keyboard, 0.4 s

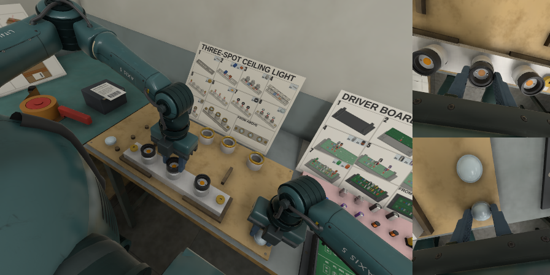R 208 496 168, 0 100 0, 87 0 -50, 34. L -35 432 328, 0 100 0, 87 0 -50, 42. Base. Camera 512, 9 70 71, 99 -13 0

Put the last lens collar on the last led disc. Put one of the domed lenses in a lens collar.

R> x34 L> r2 s1 x10
